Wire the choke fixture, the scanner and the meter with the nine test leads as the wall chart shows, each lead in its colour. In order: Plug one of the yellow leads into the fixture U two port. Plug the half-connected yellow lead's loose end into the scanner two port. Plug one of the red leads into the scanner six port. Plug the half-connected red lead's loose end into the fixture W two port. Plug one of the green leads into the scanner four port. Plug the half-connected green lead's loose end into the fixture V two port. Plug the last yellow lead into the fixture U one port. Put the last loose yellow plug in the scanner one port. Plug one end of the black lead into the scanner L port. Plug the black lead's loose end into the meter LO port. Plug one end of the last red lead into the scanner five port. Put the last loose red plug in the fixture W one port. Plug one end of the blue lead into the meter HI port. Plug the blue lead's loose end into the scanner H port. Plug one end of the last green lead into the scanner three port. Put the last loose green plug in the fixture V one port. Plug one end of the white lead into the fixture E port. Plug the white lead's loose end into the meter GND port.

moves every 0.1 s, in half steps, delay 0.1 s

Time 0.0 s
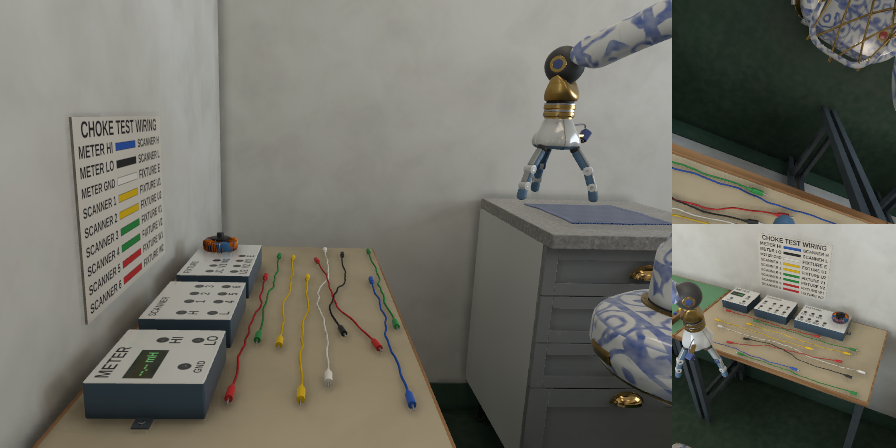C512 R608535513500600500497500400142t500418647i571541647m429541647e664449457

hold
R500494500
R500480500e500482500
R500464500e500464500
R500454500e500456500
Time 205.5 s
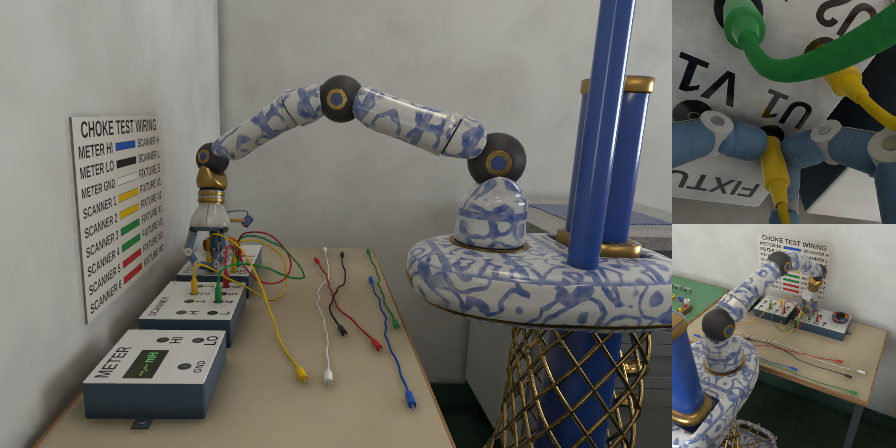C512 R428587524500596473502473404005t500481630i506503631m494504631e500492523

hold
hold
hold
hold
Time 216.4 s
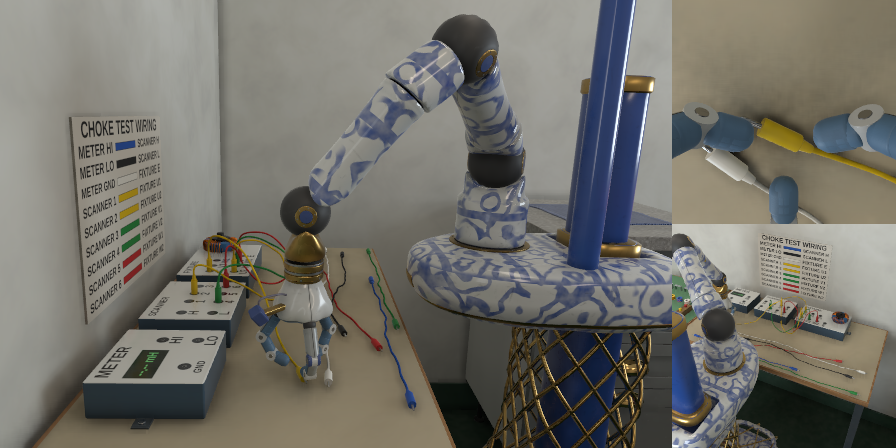C512 R486599434499600502468498595038t500472633i523513632m476513632e542476443

R500510500
R500510500e501510494
R500510500
R500510500
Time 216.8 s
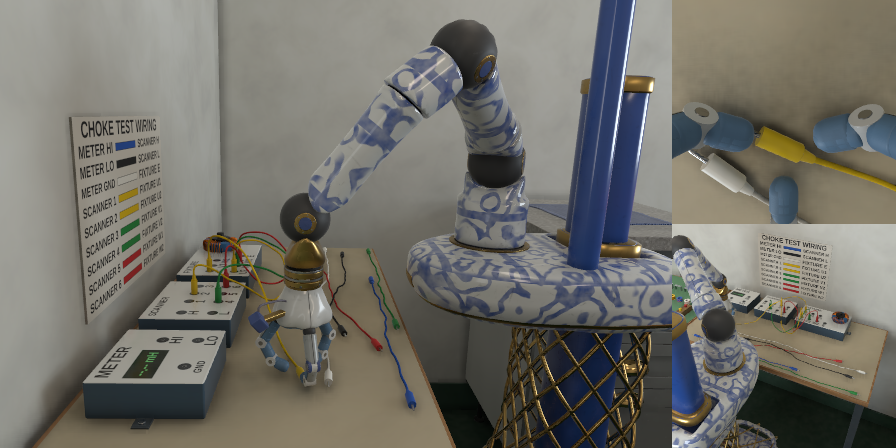C512 R486601434499600502468498595038t500473633i523513632m476513632e541478442

R499510502
R501512503
R499498502t500500501
hold
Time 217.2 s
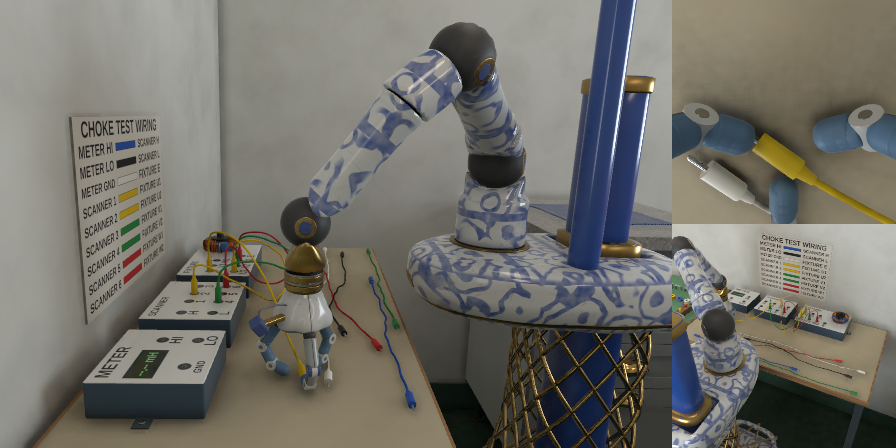C512 R486602434499600501468499595038t500473632i523513632m476513632e541478442

Rt500500502
hold
hold
Rt500500501
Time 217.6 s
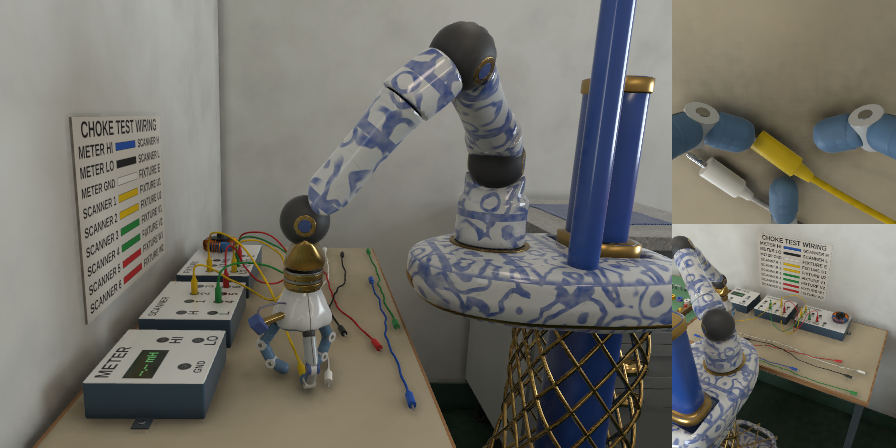C512 R485602434499600501468498595038t500473633i523513632m476513632e541478442

R502502501t500503500i497498500m503499500
R503504504496506498500t500505500i496498500m504498500
R503508504493510496500i496498500m504498500
R502508505495512497500i496498500m504497500
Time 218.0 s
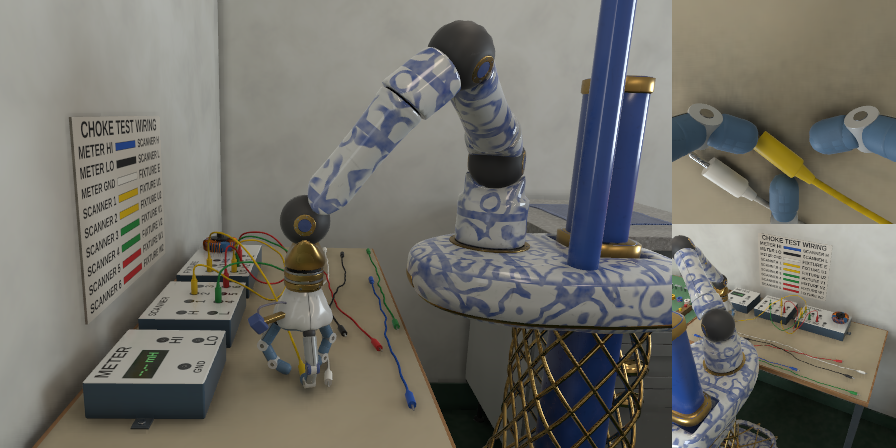C512 R486602434500600498472502596031t500476632i520512632m480512632e540478443

R502508505496512498500t500497501i496498500m504497500
R502508505494510499500t500497501i496498500m504497500
R500508504494510499500i496497500m504498500
R501508503i496497500m504498500
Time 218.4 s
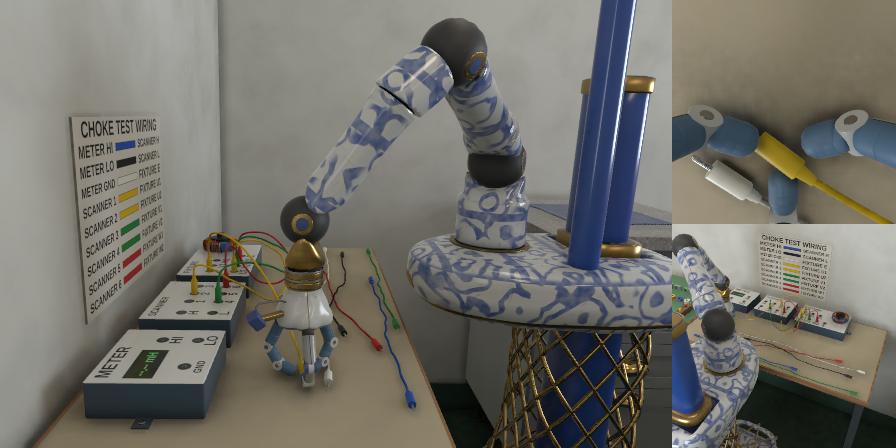C512 R486602434501600494480506598025t500475630i516509632m484509633e538477445

Ri496497500m504498500
R501506503500500500500i496498500m504498500
Ri496498500m504498500
Ri496498500m500500499
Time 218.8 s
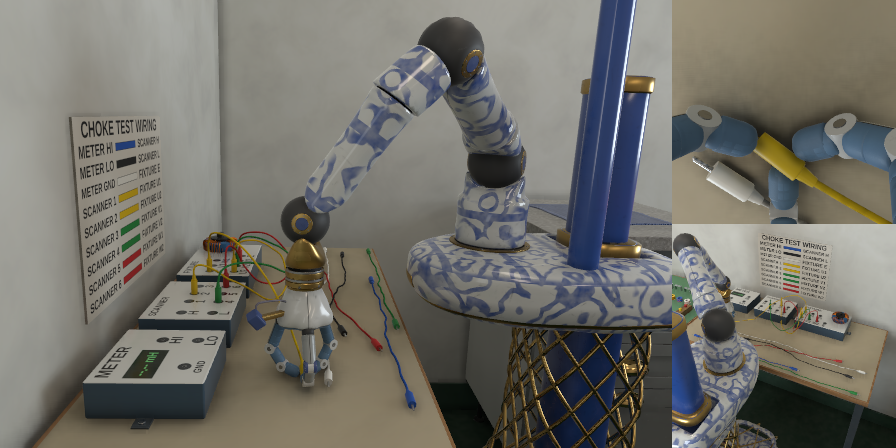C512 R487603434501600493480507598020t500475630i512507633m487507633e537476446

R499504502t500500502i499500499m501499499
R499494502i500500499
R499484502
R500478500
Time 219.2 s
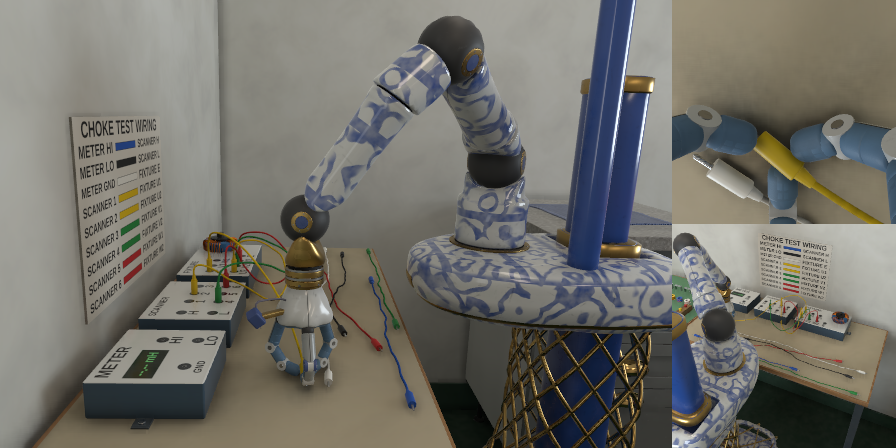C512 R486601435501600493481507598020t500474632i512506633m487507633e538475446

R500478500
R500486500
R500496500
hold
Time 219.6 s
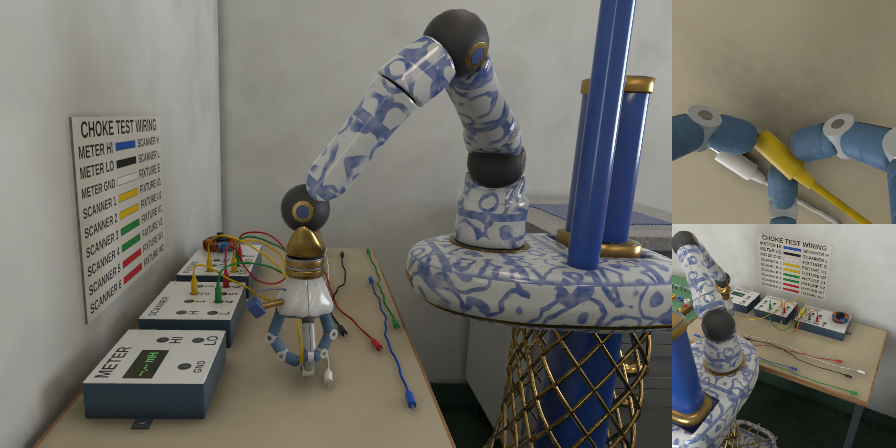C512 R486598434501600493480507598020t500474632i512506632m487507633e539474446

hold
hold
R500496500t500502500i498499499m503499499
R500492500t500506498i492496495m508496495
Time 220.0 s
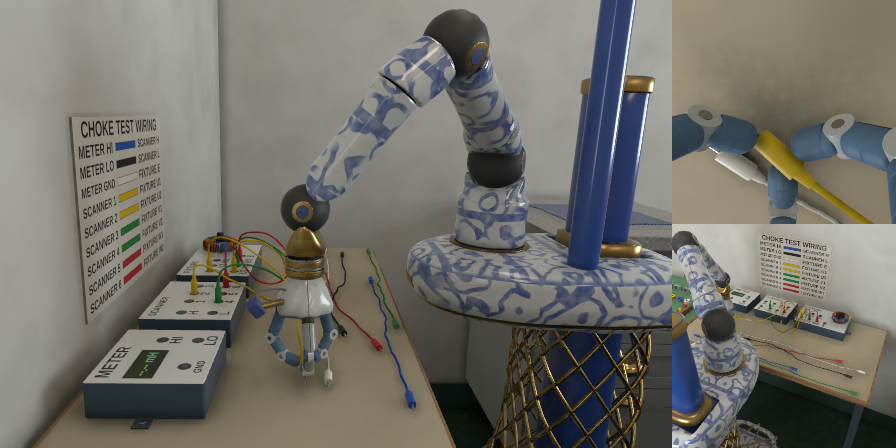C512 R486598434501600493480507598019t500475632i512506632m487507633e540473446

R500490500t500511495i486493489m514492489
R500490500t500513492i483491485m517490485
R500490500i485493488m515492487
R499490502t500513494i487492492m514493491
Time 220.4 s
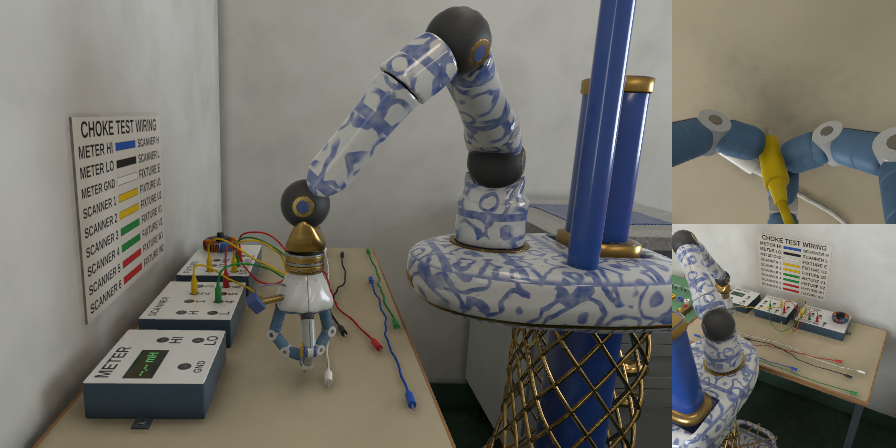C512 R486596434501600493480507598007t500480630i506503628m493503628e540472447

R500490500t500513493i486492491
R502492501m515492489
R502496501t500514491i486491487m516491487
R500498500m516491486
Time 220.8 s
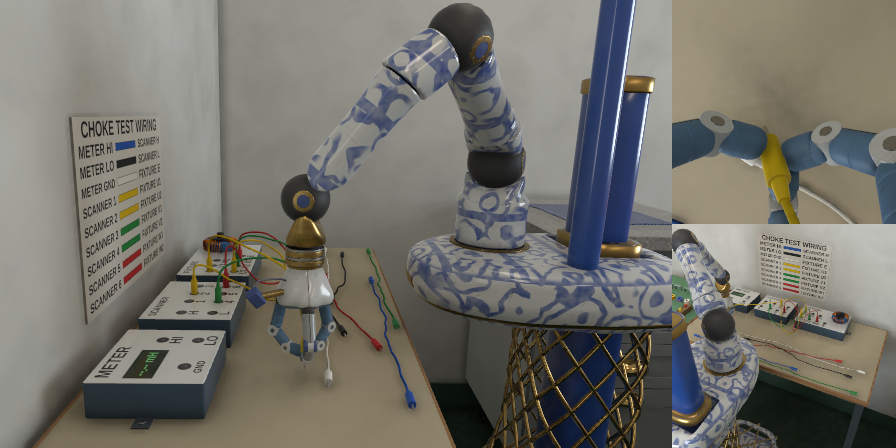C512 R487594435501600493480507598006t500481631i505503630m494503630e541471447

Rt500514490i485490486m516491485
Rt500515490m517490485
Rt500515489i484490485m517490484
R499498502t500514490i485490486m516491486
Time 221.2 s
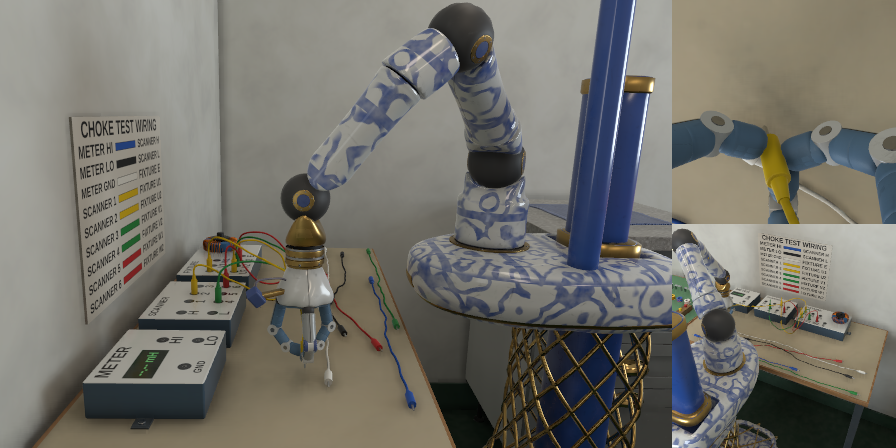C512 R486594434501600494480507598006t500481631i505503630m494503630e541471447

R499492506t500513491i487491489m514492488
R497480514t500511492i489492490m512493490
R495460527i490492491m511493491
R494442539t500510493i491493493m510494492
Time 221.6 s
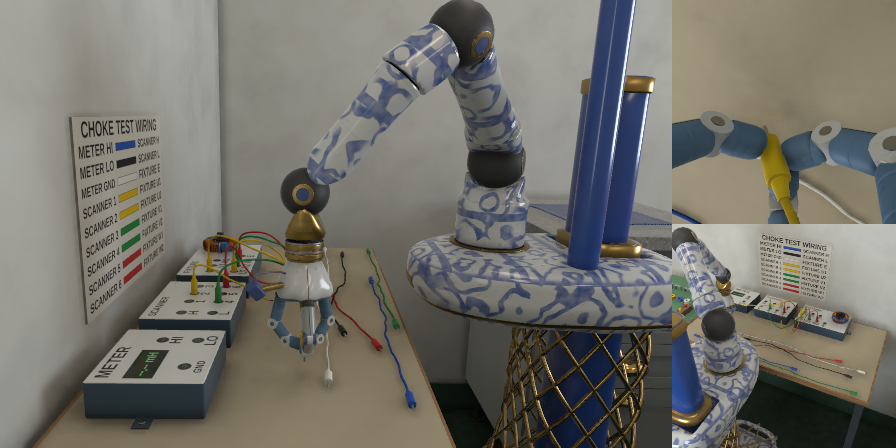C512 R486589438501600493480507598006t500481631i505503630m494503630e542468450

R491428549503500499500i492493493
R486418558507500499500t500509493m509494493
R485414562509500500500i493493494
R478416561509500500500t500509494m508495494
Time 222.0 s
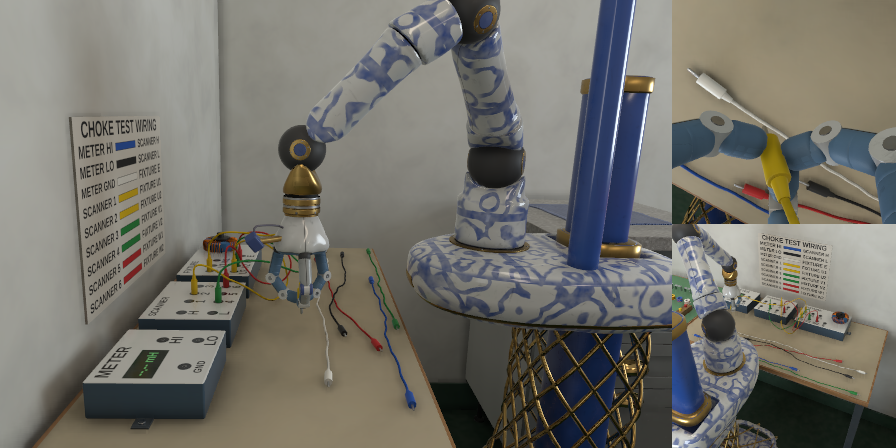C512 R483572450500600497480503598006t500480631i505503630m494503630e547458458

R462424562511502501500i494494495e509482518
R445434560513502502500t500509494m507495495
R429450556513500502500
R415466553513500502500
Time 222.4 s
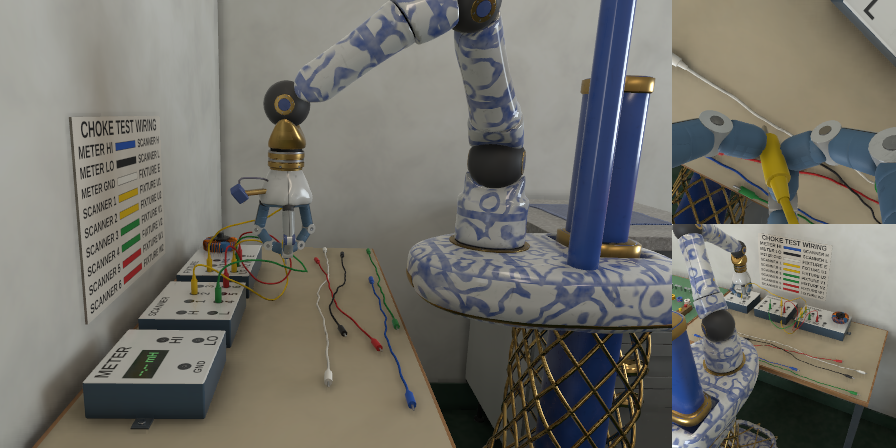C512 R472557463499600504480496598006t500480631i505503630m494503630e545456462

R405480546513500502500
R401492540512498504500
R399500536511500505500i495494496
R399506536511500505500
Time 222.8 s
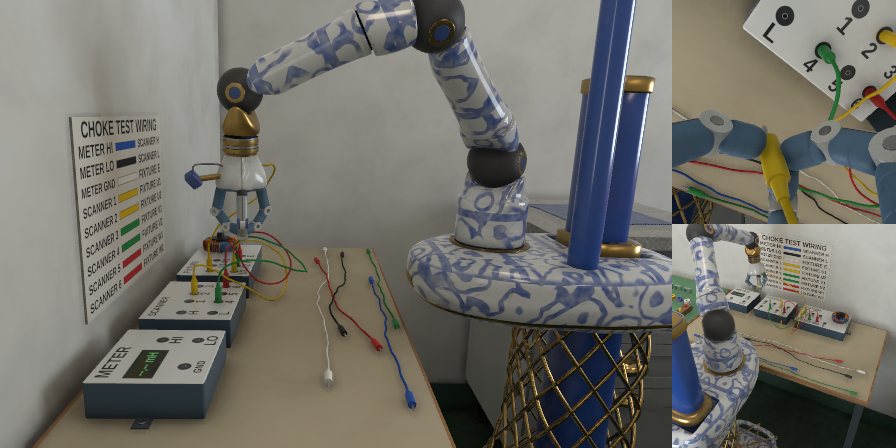C512 R450555473498599513480487597006t500480631i505503630m494503630e529466462

R404522535512500504500
R410542531511500505500
R430568523509498504500
R453586514507498504500
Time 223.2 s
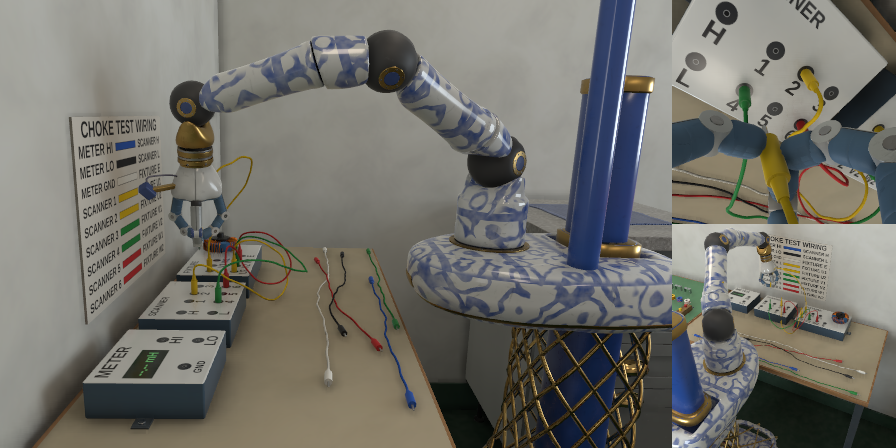C512 R432564480497598521480479596006t500480631i505503630m494503631e514483465

R476586508e475560492
R493576501e488542489
R498554499
R500530500t500509493i496493497m506495496
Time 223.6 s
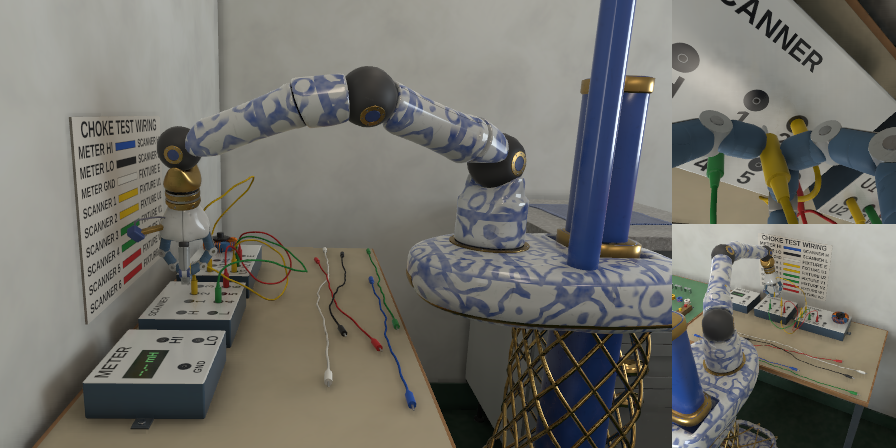C512 R428580481496597522480477595006t500480631i505503630m494503631e509494464

R500514500
R501504498
hold
hold
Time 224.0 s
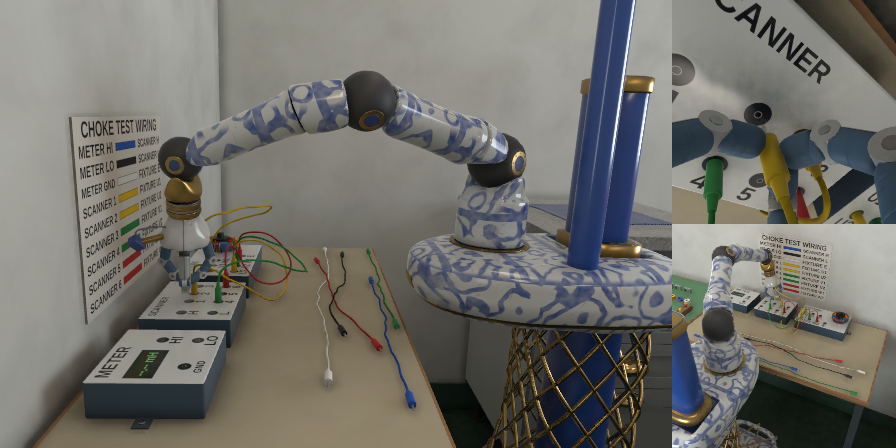C512 R429582481495597522480477595006t500480632i506502631m494503631e509494464

hold
R500500500502500501500
R500504500504500500500
R501506498507500499500
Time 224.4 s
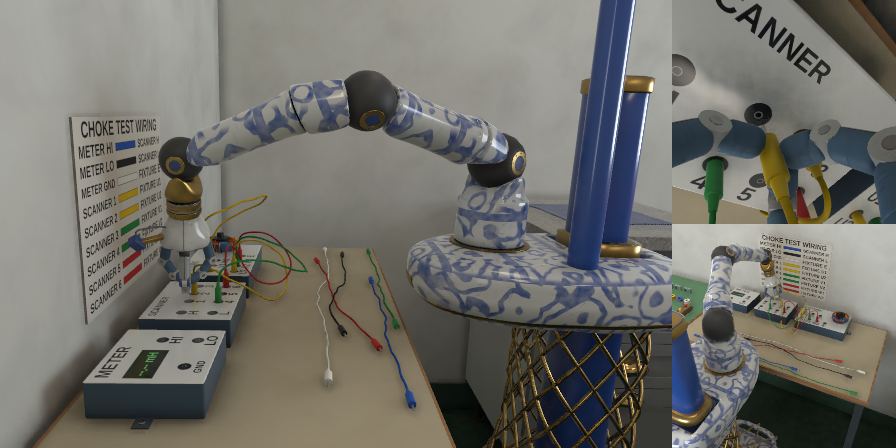C512 R429582481495597524480476595006t500480631i506502631m494503631e509495463

R501508498509500500500
R503508499509502500500
R501508498510502498500
R501506498510500498500t500510492i497494497m505495496
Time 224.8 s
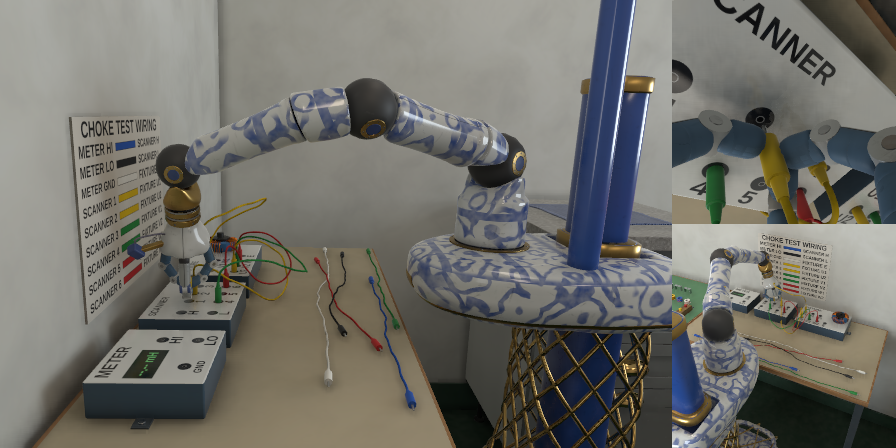C512 R429584481496595530481470593006t500480631i506502631m494503631e509499461

R503508499
R501508498
R500508500
R499508502
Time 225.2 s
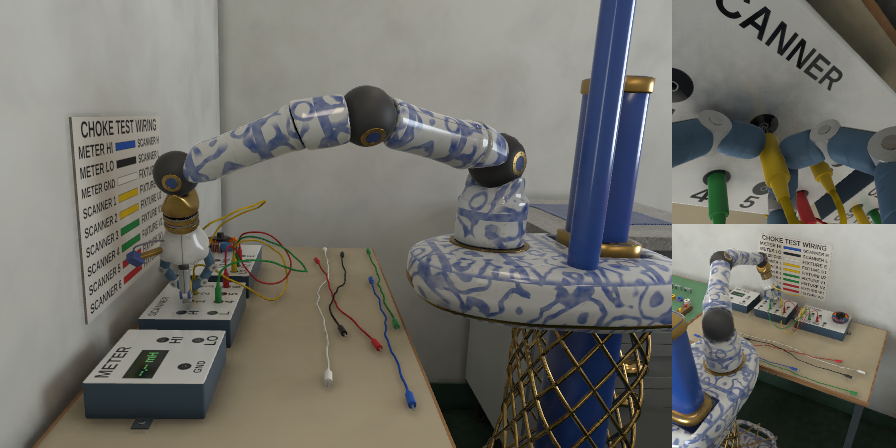C512 R429586481497594533481467593006t500480631i506502630m494503631e509500460

R500508500
R500510500
R499512502
R501512503
